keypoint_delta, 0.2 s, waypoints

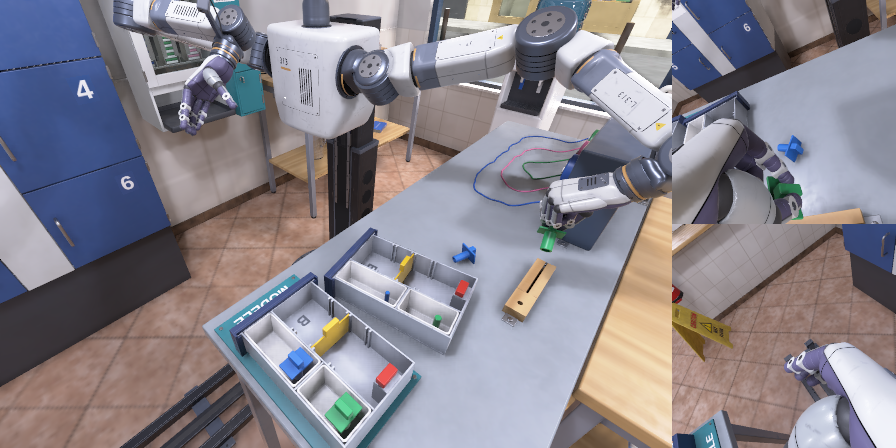R -274 253 692, 28 56 -78, -93 36 -7, 96, tips 15 -12 123, 21 106 124, 4 106 125, -13 107 122, -28 104 102. L 419 396 491, 7 99 14, 88 0 -47, 0, tips 15 -37 124, 16 -59 125, 7 -45 63, -10 -43 56, -22 -42 51. Base. Camera 1424, 0 62 78, 100 1 0

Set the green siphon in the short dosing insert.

R500501500501499500501499499 L461505449500490547496490537t502491497i501510497m500500501r500501500l501501500 B500500499
